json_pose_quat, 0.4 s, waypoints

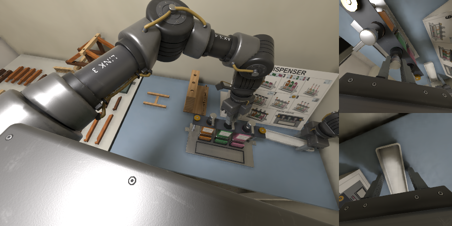R 526 -524 20, 0 0 -100, -100 3 0, 63. L 455 -147 175, -14 -16 -98, 71 -71 1, 25. Base. Camera 113 21 678, 50 15 -85, 29 -96 0
{"right": {"position": [0.526, -0.524, 0.020], "rotation": [0.000, 0.697, -0.717, 0.002], "gripper": 0.063}, "left": {"position": [0.455, -0.147, 0.175], "rotation": [0.046, 0.919, 0.379, -0.098], "gripper": 0.025}, "base": [0.000, 0.000, 0.000]}

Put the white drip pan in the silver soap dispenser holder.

{"right": {"position": [0.528, -0.524, 0.019], "rotation": [0.001, 0.697, -0.717, 0.001]}, "left": {"position": [0.455, -0.147, 0.176], "rotation": [0.042, 0.919, 0.379, -0.097], "gripper": 0.000}}
